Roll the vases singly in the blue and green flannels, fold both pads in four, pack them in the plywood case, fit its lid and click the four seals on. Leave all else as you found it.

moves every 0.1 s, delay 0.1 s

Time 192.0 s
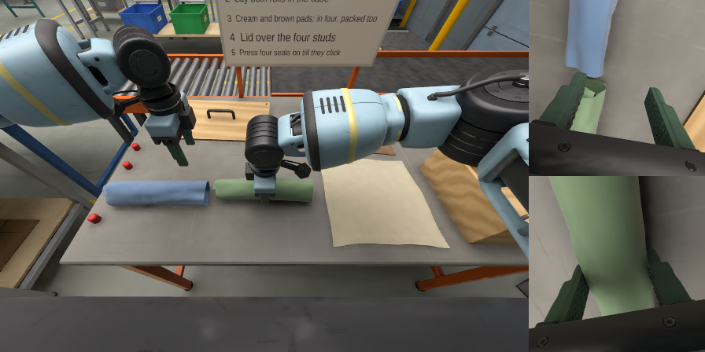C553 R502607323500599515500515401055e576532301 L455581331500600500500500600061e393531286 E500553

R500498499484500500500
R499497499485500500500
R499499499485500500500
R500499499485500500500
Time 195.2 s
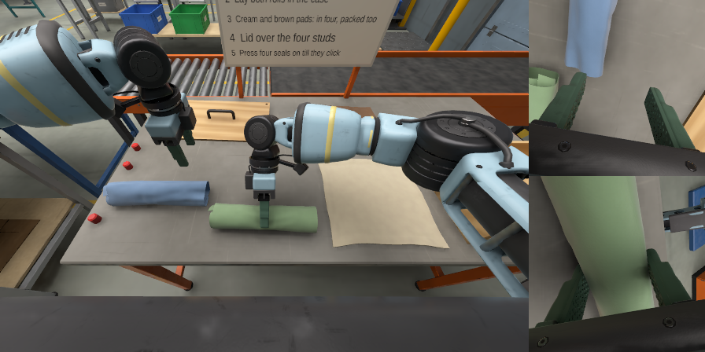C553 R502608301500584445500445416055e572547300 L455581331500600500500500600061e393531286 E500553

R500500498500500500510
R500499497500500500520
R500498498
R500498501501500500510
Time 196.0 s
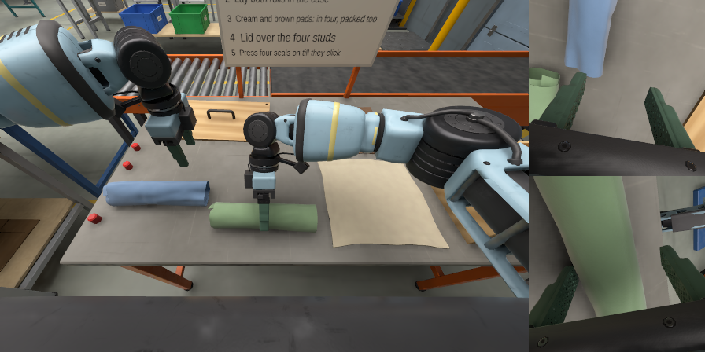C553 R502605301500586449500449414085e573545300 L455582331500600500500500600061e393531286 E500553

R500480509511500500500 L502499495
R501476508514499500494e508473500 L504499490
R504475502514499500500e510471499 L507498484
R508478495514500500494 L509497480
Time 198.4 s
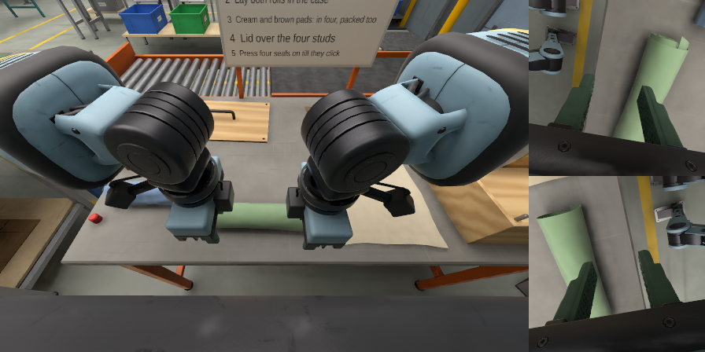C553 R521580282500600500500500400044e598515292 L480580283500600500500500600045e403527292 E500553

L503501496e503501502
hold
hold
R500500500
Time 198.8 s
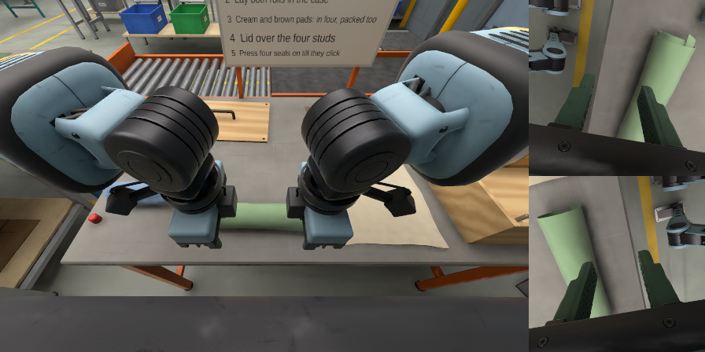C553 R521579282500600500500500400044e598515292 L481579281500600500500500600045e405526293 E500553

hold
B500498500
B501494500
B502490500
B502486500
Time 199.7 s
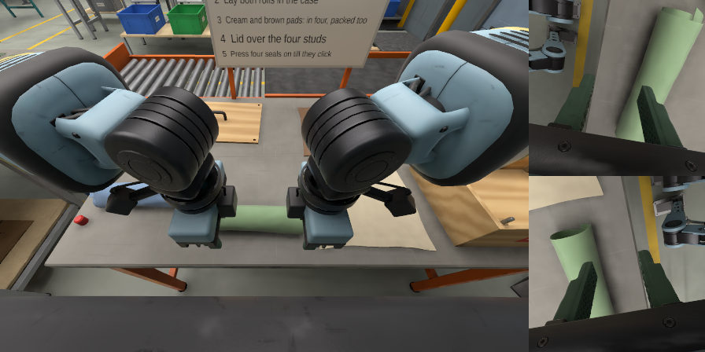C553 R521579282500600500500500400044e597515292 L481579282500600500500500600045e404526293 E500553

B505470499
B505468499
B506466500
B506465500
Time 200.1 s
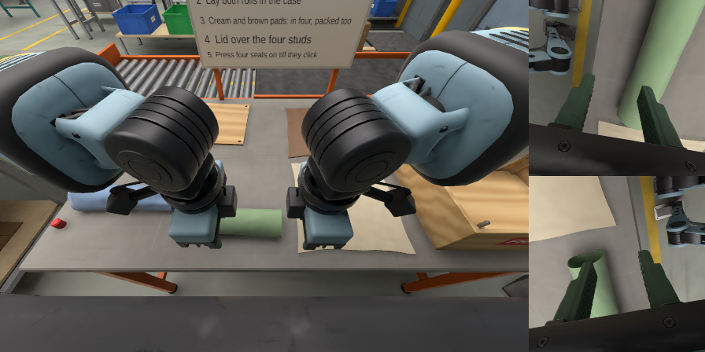C553 R521579282500600500500500400044e596515292 L481579281500600500500500600045e403526293 E500553

B506463500
B506462500
B506462500
B506463499
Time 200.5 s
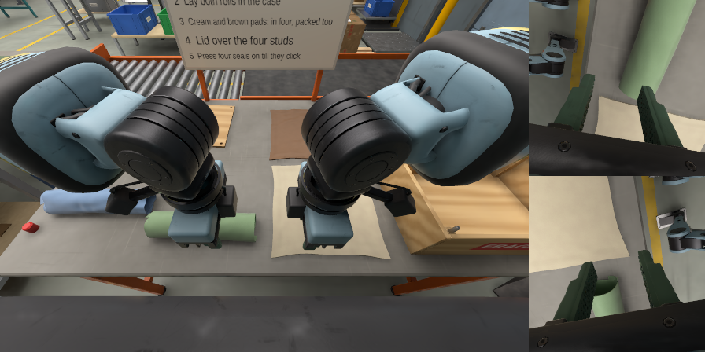C553 R521579282500600500500500400044e596515292 L481579281500600500500500600045e403526293 E500553

B506464499
B506465500
B506466500
B505468500
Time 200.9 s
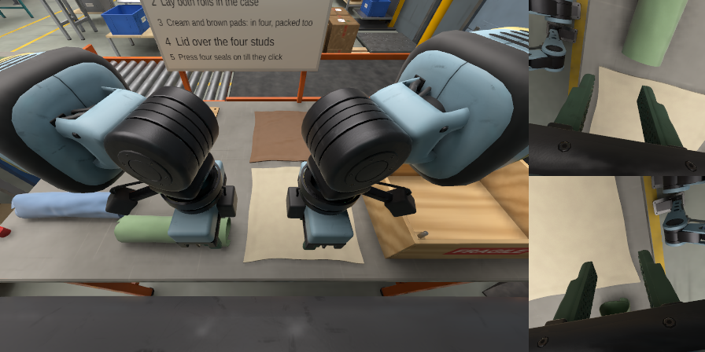C553 R521579282500600500500500400044e596515292 L481579281500600500500500600045e403526293 E500553

B504471500
B504474500
B504476500
B504479500
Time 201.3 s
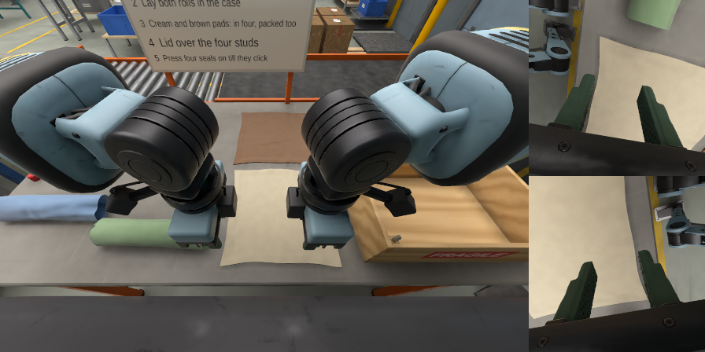C553 R521579282500600500500500400044e596515292 L481579282500600500500500600045e404526293 E500553

B503483500
B502487500
B501491500
hold
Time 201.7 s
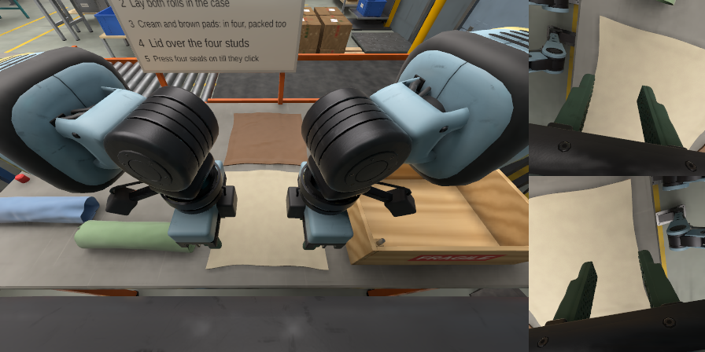C553 R521579282500600500500500400044e597515292 L481579281499600500500500600045e405526293 E500553

hold
hold
hold
hold
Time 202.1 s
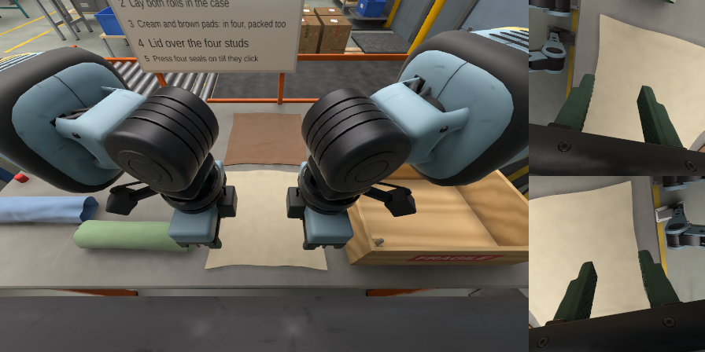C553 R521579282500600500500500400044e598515292 L481579281500600500500500600045e406526293 E500553

R501506500 L502506500
R501513499 L503513499500500500497
R501520499 L504520498
R501525500499500500497 L505525498
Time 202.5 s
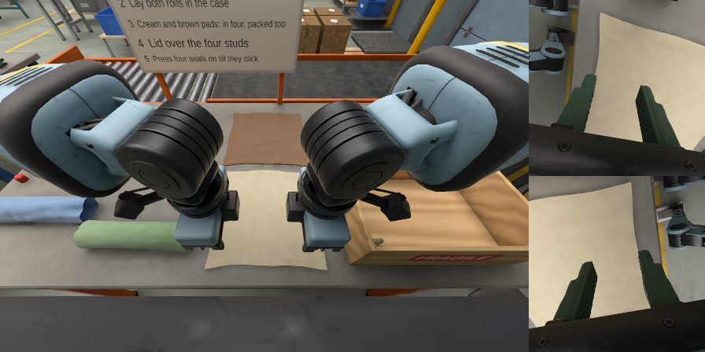C553 R522583281500600500500500400044e598516293 L482583281500600500500500600042e406528294 E500553

R501527499 L504527499499500500500
R501527499 L504528499
R501527499e498514503 L503527499
R501528499e497513503 L502528499500500500497
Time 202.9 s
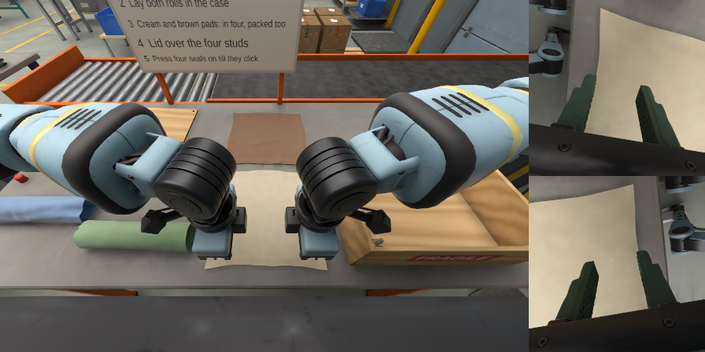C553 R522595281500600499500499400041e597524294 L484595281500600499500501600042e408535295 E500553

R501527500 L502527499
R501526500499500500500 L501527500
R500523500 L500524500
R500519500 L500519500
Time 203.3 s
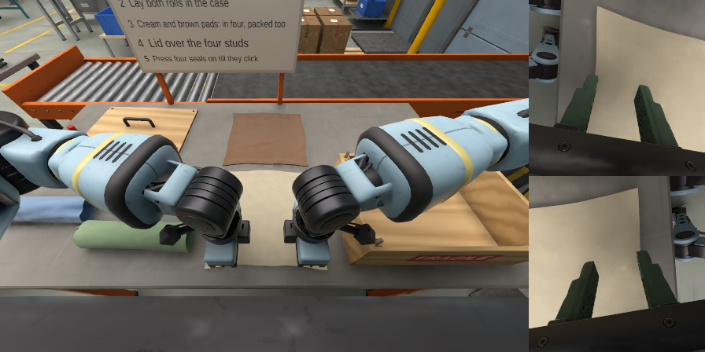C553 R522607281500600498500498400041e596531296 L484607280499600499500501600039e409543295 E500553

R500514500 L500514500e500504500
R500510500 L500510500
R500505500 L500505500
hold
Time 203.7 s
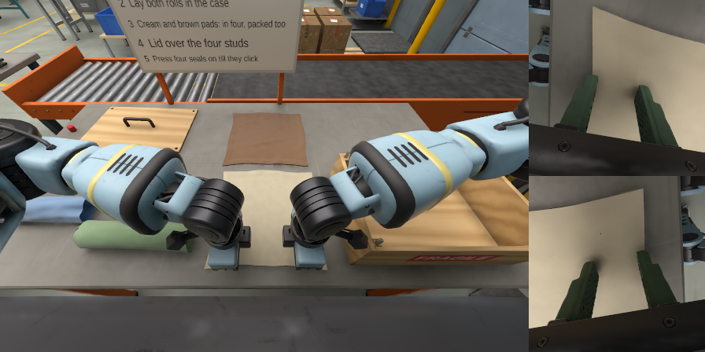C553 R522612281500600498500498400041e595535296 L484613280499600499500501600039e410546295 E500553

R500500500500499500497
R500500500500499500496
L500500500
R500500500500500500503
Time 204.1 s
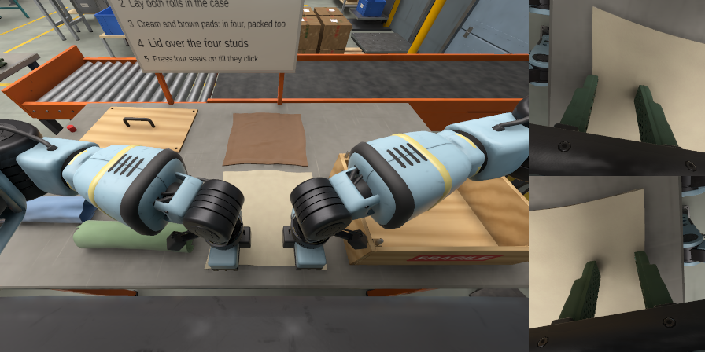C553 R522613281500600498501498400037e595535296 L485613280500600499500501600039e410547295 E500553

hold
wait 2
R500501500 L500501500
R500502500 L500502500
R500503500 L500503500
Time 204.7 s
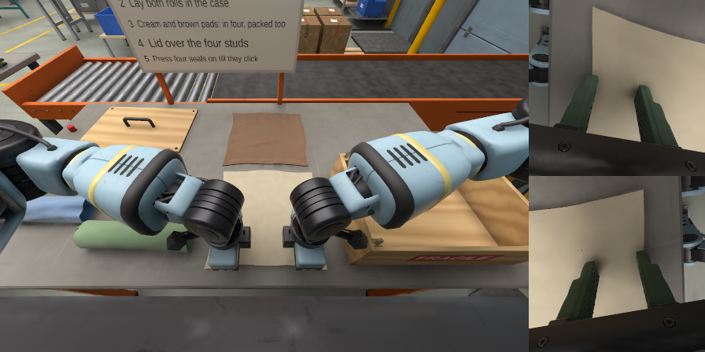C553 R522613281500600498501498400040e595535296 L484613280500600499500501600039e410547295 E500553

R500503500 L500503500
L500503500
L500503500
hold
R500502500500500500494 L500503500499500500495
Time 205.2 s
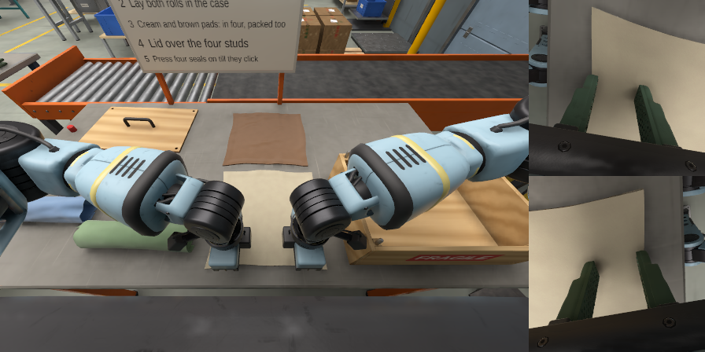C553 R522613281500600498501498400040e595536296 L485614281500600499500501600039e410547295 E500553

R500502501
R500503501499500500495 L500502501500500500494
R500502502 L500502502500500500495
R500502502500500500495 L500503502499500500494
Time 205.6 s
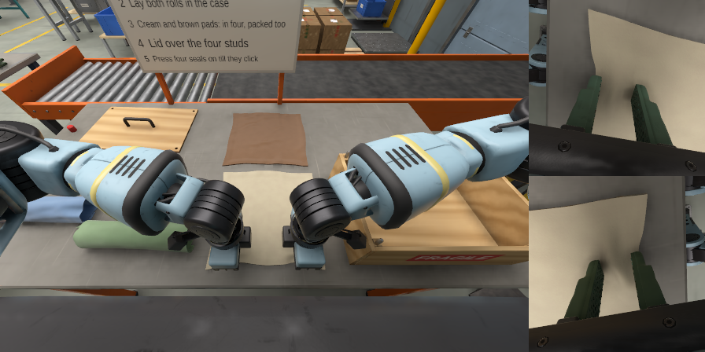C553 R522613282500600498501498400029e595536296 L485614281500600499500501600030e410547295 E500553

R500503502 L499503502
R501502502499500500496 L499502502500500500494
L499503503
R500503502500500500495 L500503503500500500495
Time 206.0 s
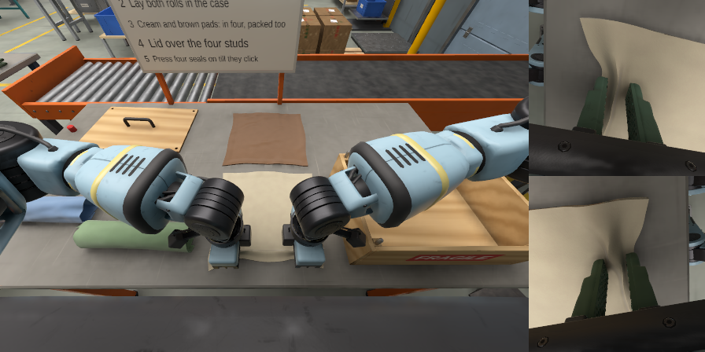C553 R522613282500600498501498400020e596536296 L485614282500600499500501600021e410547295 E500553

R500503503 L500502503
R501502503500500500496 L499503503500500500496
R501503503 L499503503
R500503502500500499496 L499502503500500500496
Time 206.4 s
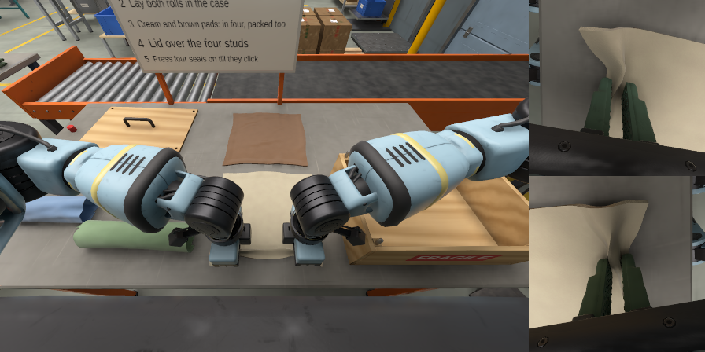C553 R522613283499600499501499400012e596536296 L485614282500600499500501600013e409547295 E500553

R500502503 L500503504
R501503503499500500497 L500503504500500500497
R501503503
R501503502 L499503502
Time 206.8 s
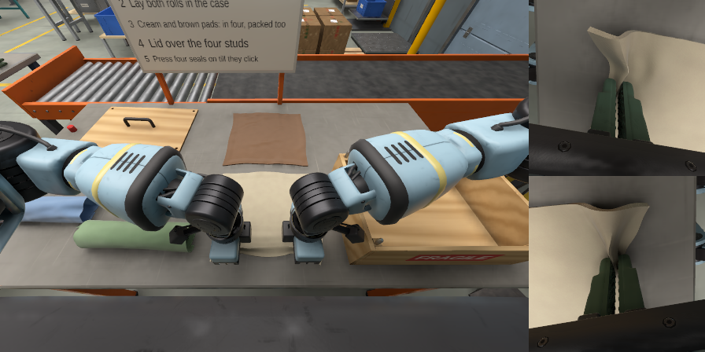C553 R522613284500600498501498400005e596536296 L485614283501600499500501600005e409547295 E500553

L499502502
R501503502500501500497 L499503502500500501497
R501502501500501499504
R501503500500500499504
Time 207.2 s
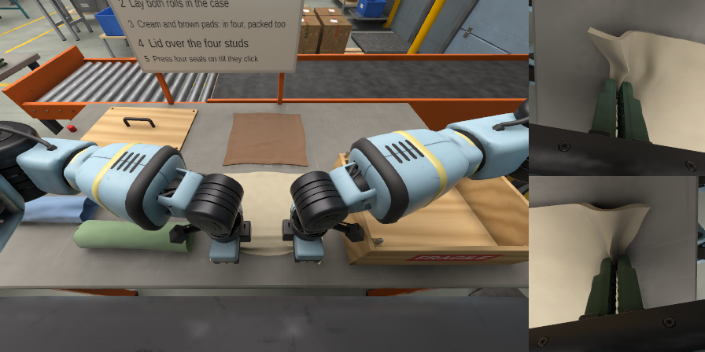C553 R522613285499600498500498400005e596536296 L485614284500600499500501600004e409547295 E500553

L500503501500500500504
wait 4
R500499501 L500498501
R500494501 L500494502
R500491501 L500491502
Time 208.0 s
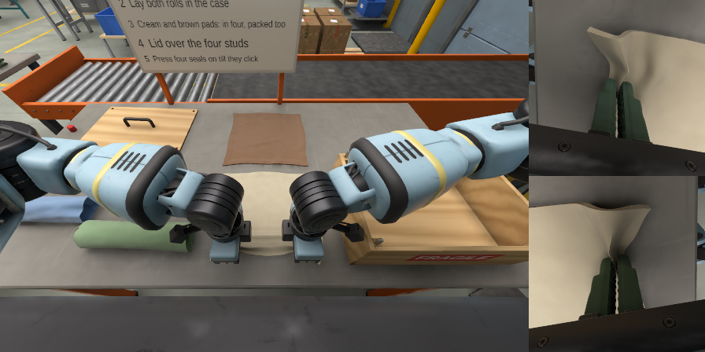C553 R522612285500600498500498400004e596535296 L485613284500600499500501600005e409546295 E500553

R500489502 L500489502
R500488504 L500487503
R500487505 L501486505
R500487507 L501487507
